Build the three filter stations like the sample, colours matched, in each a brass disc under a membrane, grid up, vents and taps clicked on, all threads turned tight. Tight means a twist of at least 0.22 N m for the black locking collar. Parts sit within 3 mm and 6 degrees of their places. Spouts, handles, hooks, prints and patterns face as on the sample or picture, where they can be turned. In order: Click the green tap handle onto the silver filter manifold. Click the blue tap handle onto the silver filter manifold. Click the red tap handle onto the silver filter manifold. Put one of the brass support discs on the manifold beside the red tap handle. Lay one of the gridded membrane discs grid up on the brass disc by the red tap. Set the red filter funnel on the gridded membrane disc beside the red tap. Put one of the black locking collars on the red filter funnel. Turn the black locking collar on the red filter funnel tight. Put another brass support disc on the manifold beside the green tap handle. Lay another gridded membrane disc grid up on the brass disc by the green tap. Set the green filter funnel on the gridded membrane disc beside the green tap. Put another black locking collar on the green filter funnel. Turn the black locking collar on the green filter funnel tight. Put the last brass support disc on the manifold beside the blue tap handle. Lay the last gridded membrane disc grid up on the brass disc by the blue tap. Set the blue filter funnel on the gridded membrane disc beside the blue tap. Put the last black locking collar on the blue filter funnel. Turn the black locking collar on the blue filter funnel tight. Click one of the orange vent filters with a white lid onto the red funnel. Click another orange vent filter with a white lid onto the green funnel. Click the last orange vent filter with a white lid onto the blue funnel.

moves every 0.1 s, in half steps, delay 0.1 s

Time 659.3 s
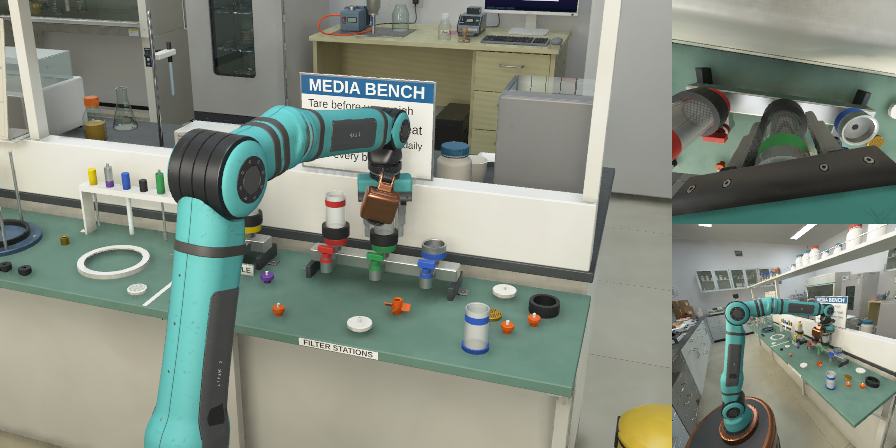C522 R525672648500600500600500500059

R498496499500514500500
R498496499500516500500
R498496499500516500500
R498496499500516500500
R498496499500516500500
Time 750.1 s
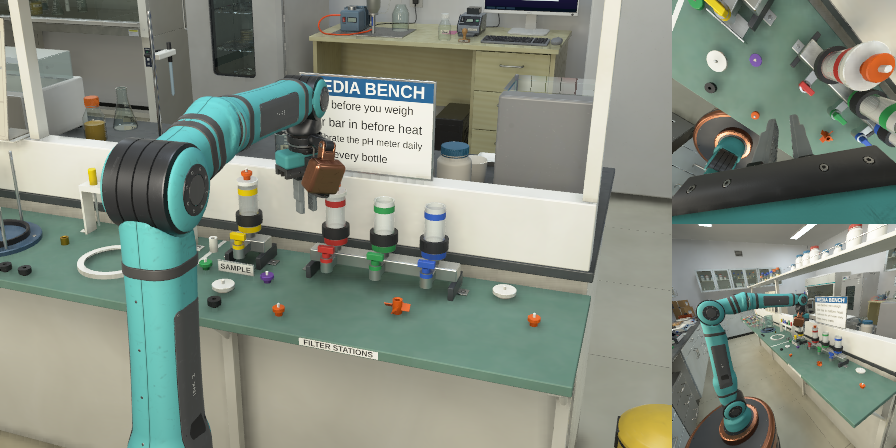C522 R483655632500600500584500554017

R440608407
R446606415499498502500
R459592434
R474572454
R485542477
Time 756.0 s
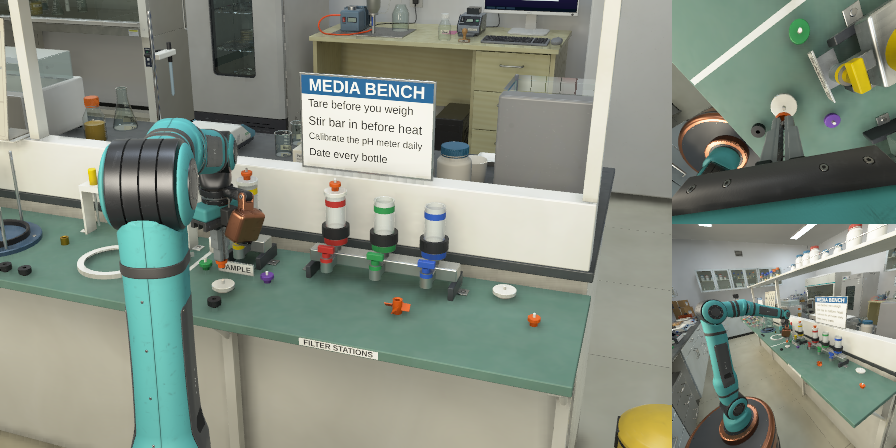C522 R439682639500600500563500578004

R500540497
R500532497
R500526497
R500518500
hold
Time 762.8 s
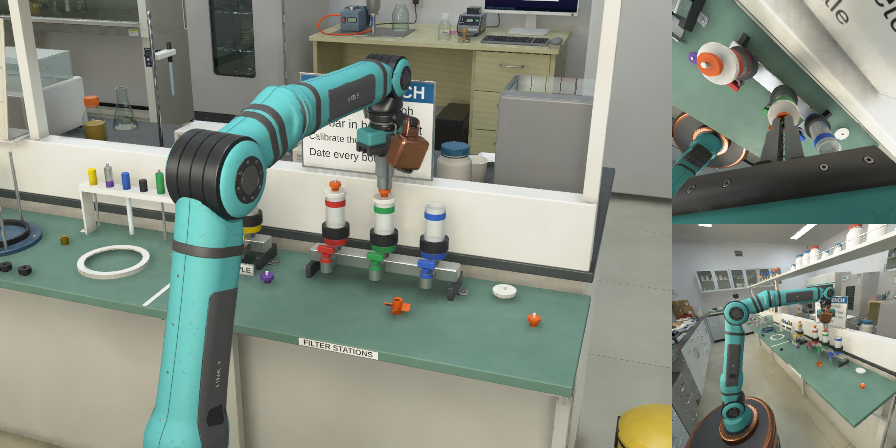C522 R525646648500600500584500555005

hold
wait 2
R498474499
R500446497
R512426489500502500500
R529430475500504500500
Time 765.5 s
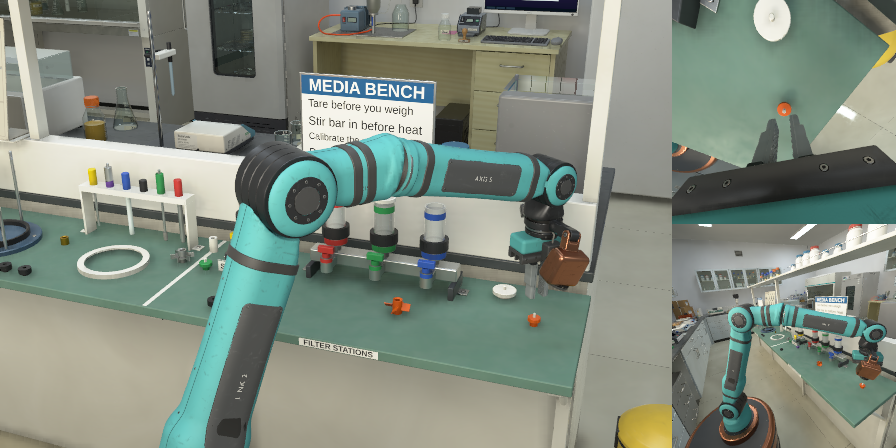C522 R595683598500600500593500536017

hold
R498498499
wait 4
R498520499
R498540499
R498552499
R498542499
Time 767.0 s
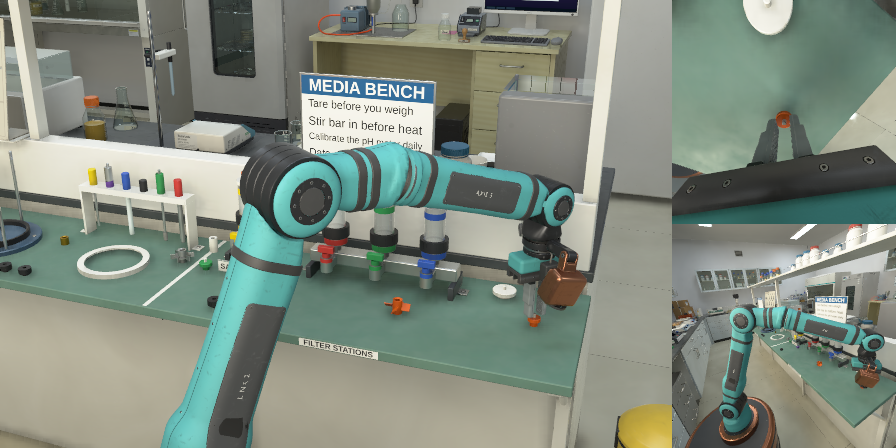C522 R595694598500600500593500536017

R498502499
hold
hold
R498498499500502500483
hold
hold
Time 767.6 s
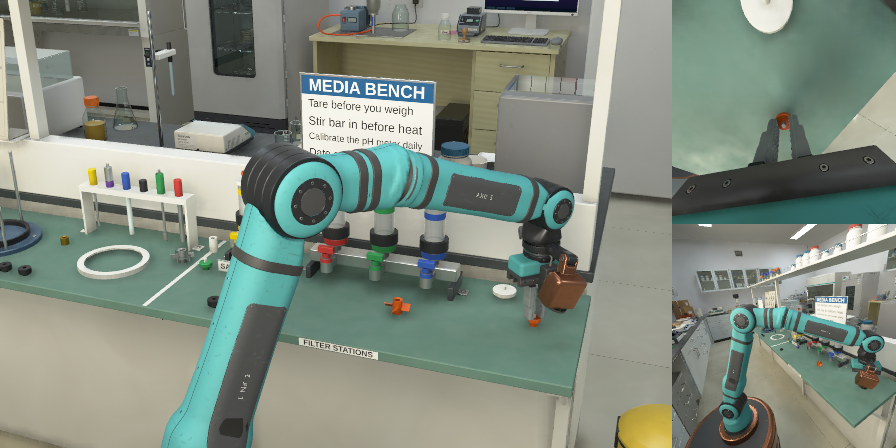C522 R595695598500600500593500536005

hold
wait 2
R497464500
R497428500
R497386500501498498500
R495368506500492500500
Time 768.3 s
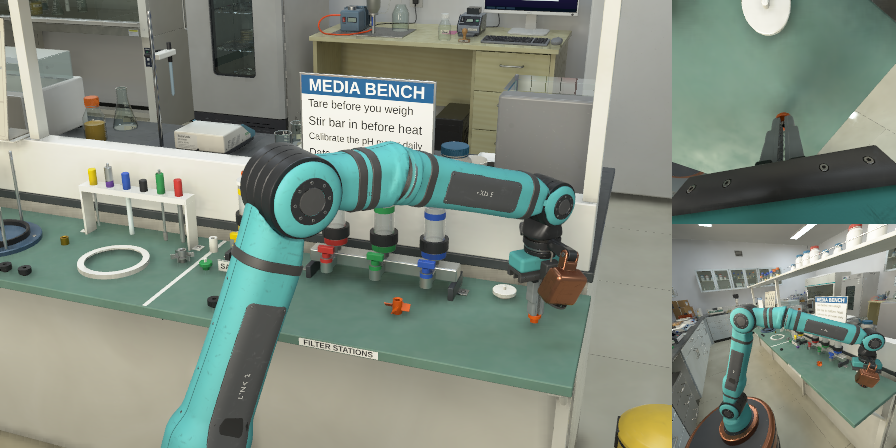C522 R596691598500600500594500535004

R489380528500476500500
R482408558500454500500
R473452593500428500500
R467486619500408500500
R463520629500400500500
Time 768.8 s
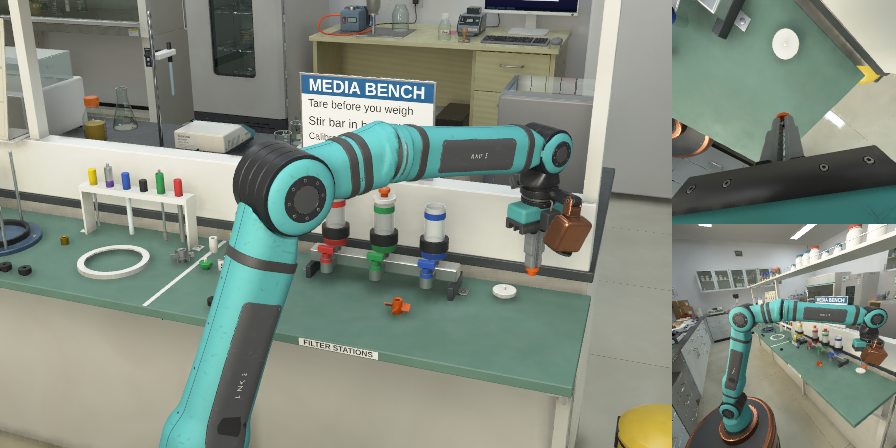C522 R593669606500600500583500555004

R463544624502406501500
R473556590502432501500
R481558553503458500500
R492540519
hold
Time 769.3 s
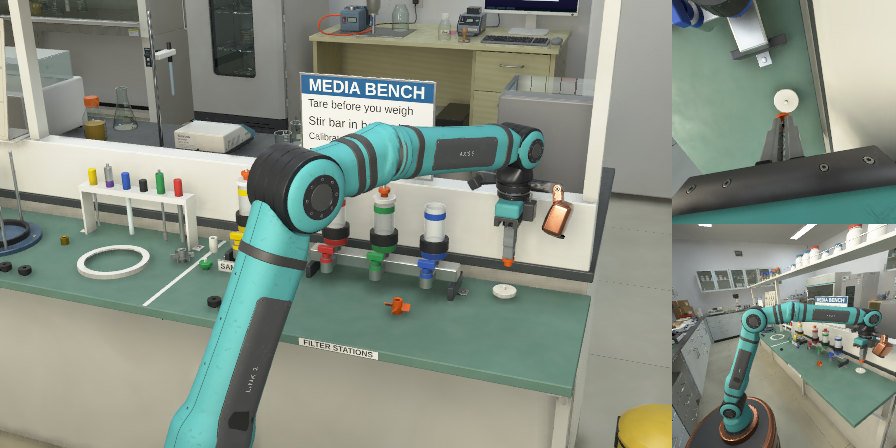C522 R587678628500600499539501592004

R497504500
hold
hold
hold
hold
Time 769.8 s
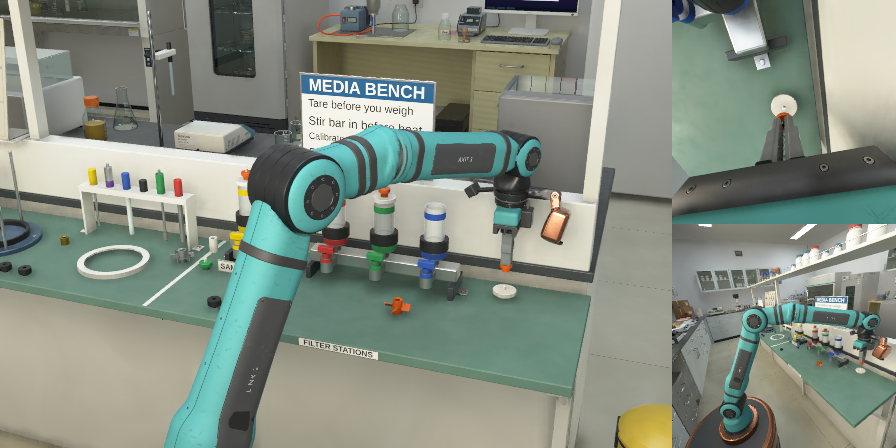C522 R587680629500600500536500593004

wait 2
R498518499
R498538499
R498548499
R498540499
R497530497
R497526497
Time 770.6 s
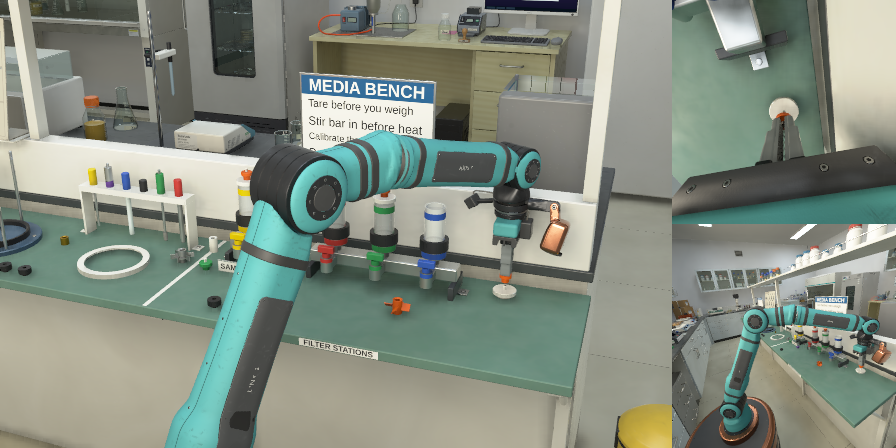C522 R587687629500600500536500593004

hold
R498508499
hold
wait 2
R498510499
R498520499
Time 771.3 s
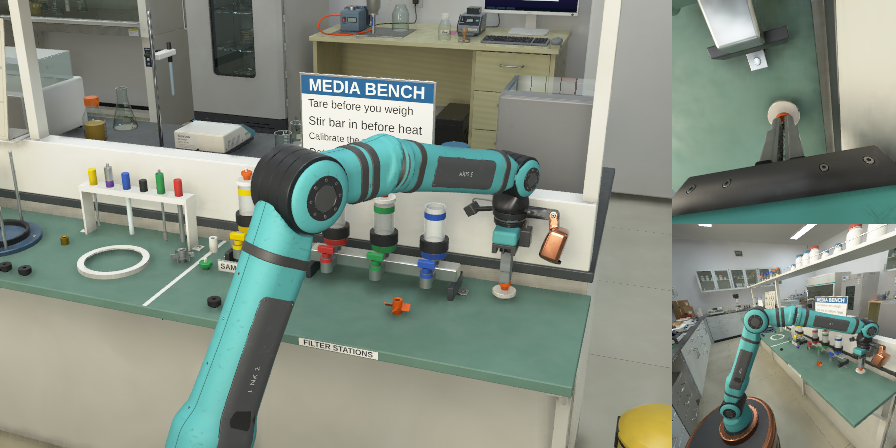C522 R587691629500600500536500593004

R498530499
R498536499
R498536499
hold
R498526499
R498516499
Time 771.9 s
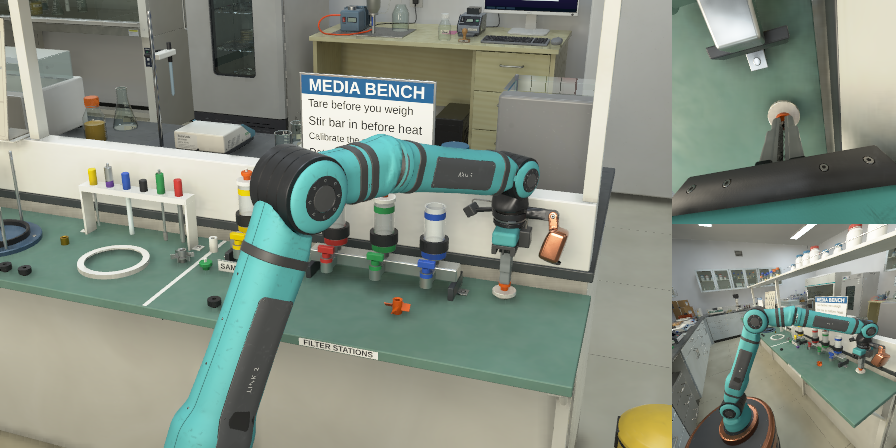C522 R587691629501600501536499593004

R498508499
R498500499
hold
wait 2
R498466499
R496432499
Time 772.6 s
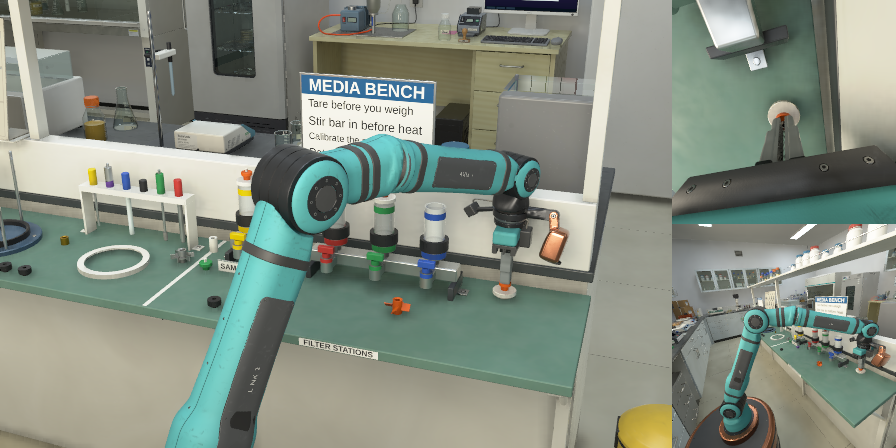C522 R587691629500600500536500593004

R493384499
R486358501500498500500
R471348507500496500500
R450348512500492500500
R430354517500490500500
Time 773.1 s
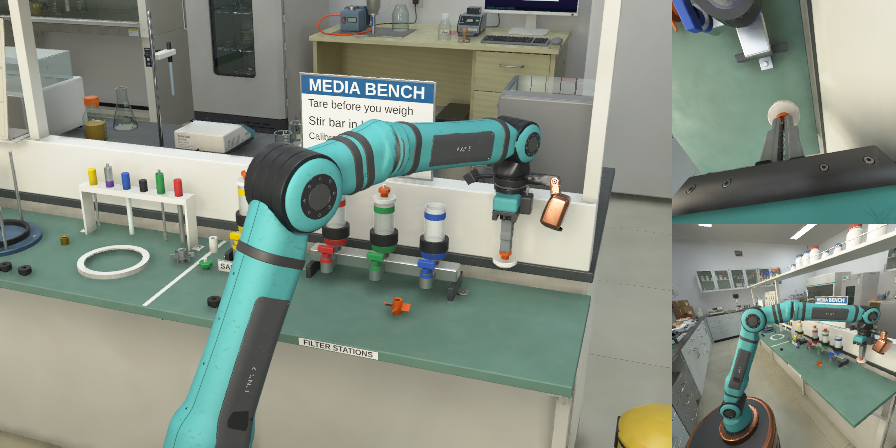C522 R586670629500600500535500594004

R418360519500486500500
R405370525499484502500
R396380527500484500500
R386406529500482500500
R384436528502480501500
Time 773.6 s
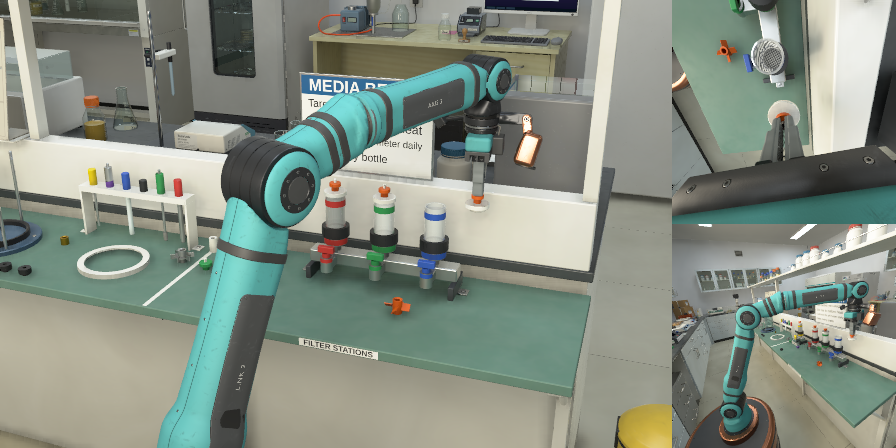C522 R569642634500600500526500597004

R402476522500484503500
R433508517500488503500
R465518507
R485512503500498500500
hold
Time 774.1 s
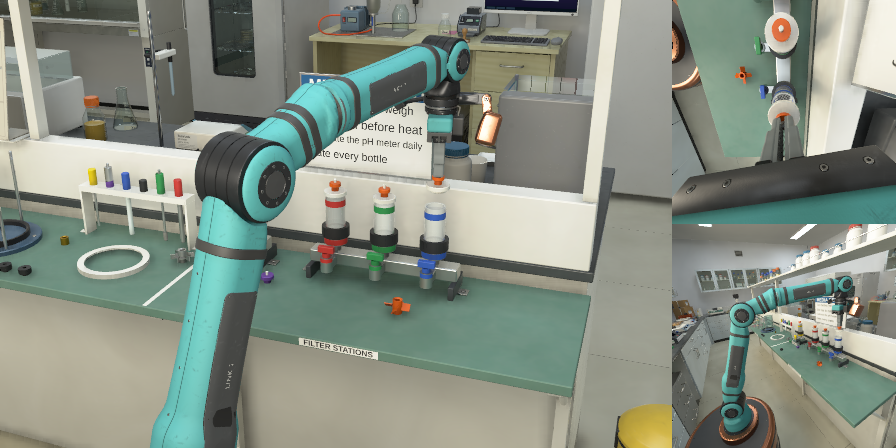C522 R551636638500600500516500599004

hold
hold
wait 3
R498516499
R498534499
R498542499
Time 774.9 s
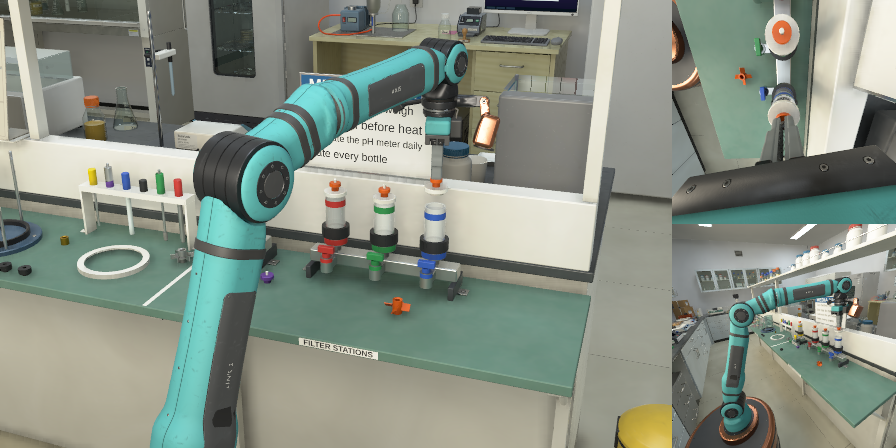C522 R551637638500600500516500599004

R497534497
R497526497
R497522497
hold
R497506500
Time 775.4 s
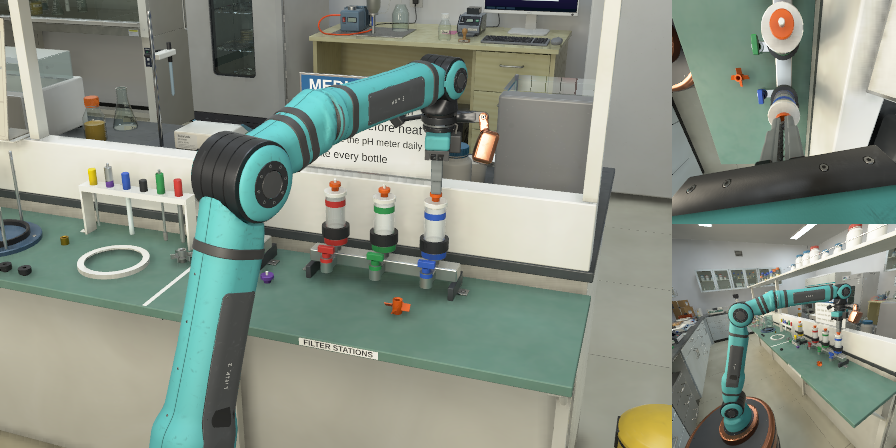C522 R551645638500600500516500599004

hold
hold
R497502500500500500512
hold
hold
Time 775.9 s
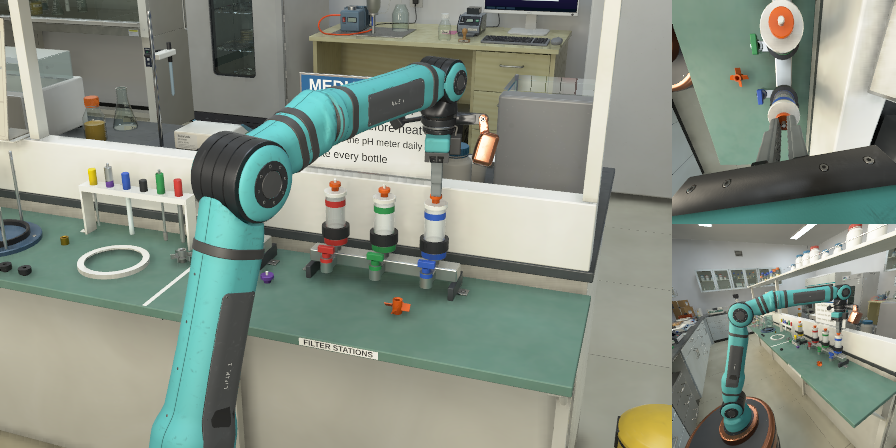C522 R551646638500600500516500599016

R497502497
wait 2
R490472481500500500540
R483442459500500500540
R468412423500500500540
R456400394500500500534
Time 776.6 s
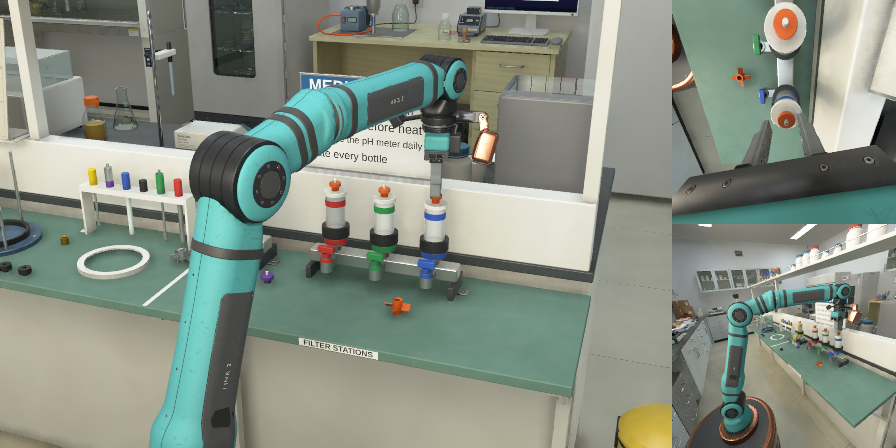C522 R550643636500600500516500599046

R449406378
R448418376
R456450397
R467478425
R481498460
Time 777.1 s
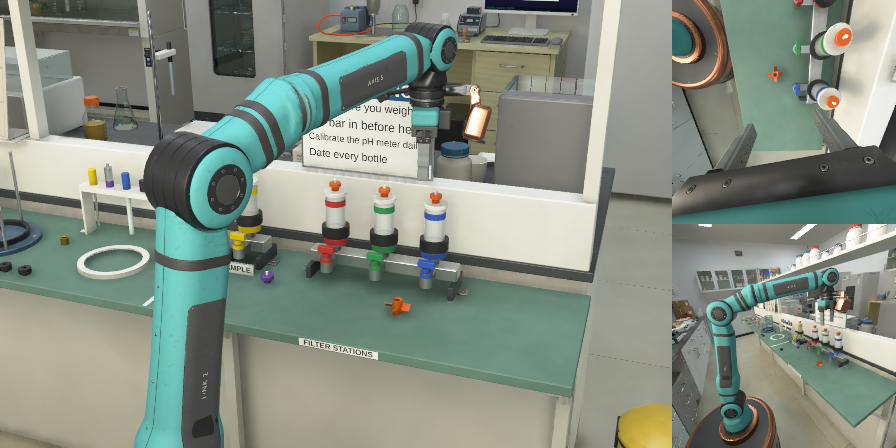C522 R541625613500600500516500599080

R491502482
hold
hold
hold
hold
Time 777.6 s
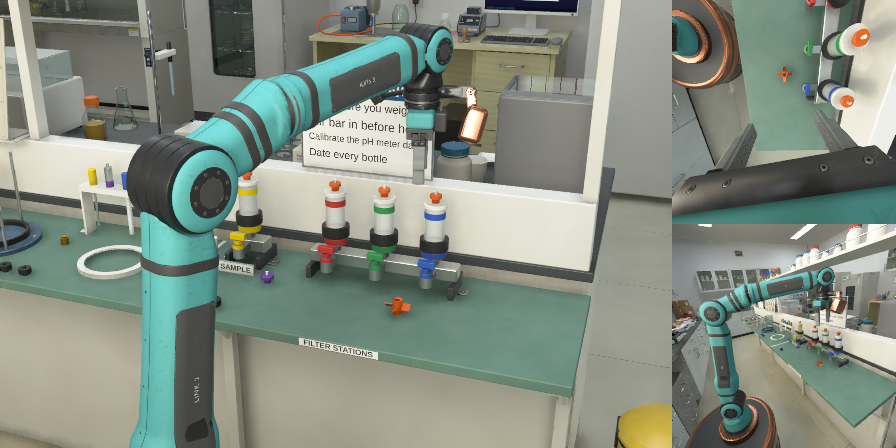C522 R539625608500600500516500599080

hold
hold
hold
hold
hold
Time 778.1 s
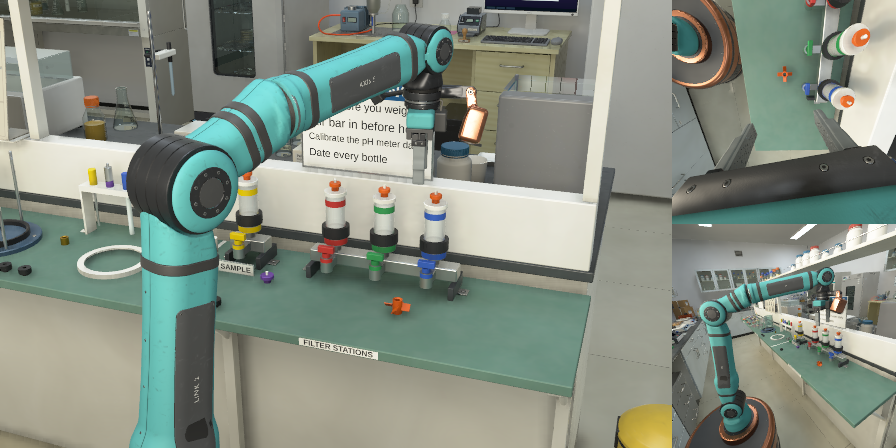C522 R539625608500600500516500599080

done
